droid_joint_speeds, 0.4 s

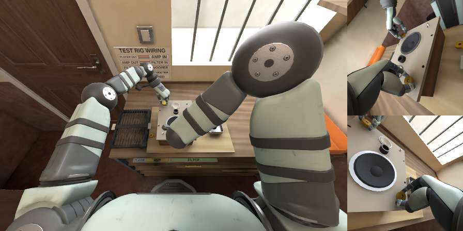R joints 139 -12 52 132 61 -1 73, 381 -77 123, 0 1 -100, 83 -56 -1, 10, tips 12 24 104, 13 55 105, 6 38 53, -8 36 47. L joints 102 4 29 41 -20 -79 -95, 574 59 123, -1 0 -100, 51 86 0, 9, tips 14 -25 104, 14 -56 105, 6 -38 53, -8 -37 47. Torso joints 755. Base. Head 0 55. Camera 126 1 637, 57 0 -82, 0 -100 0

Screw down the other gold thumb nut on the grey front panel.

[0.04, 0.23, -0.10, 0.31, -0.20, 0.67, -0.71, 0.85, -0.009, -0.036, 0.010, -0.004, 0.034, 0.009, 0.000, 0.000, 0.000, 0.000, 0.000, 0.000, 0.38, 0.20, -0.14, 0.83, 0.15, 0.92, 0.46, 0.87, 0.006, 0.036, 0.010, -0.005, -0.039, 0.010, 0.000, 0.000, 0.000, 0.000, 0.000, 0.000, 0.000, 0.000, 0.000, 0.000, 0.00, 0.00]
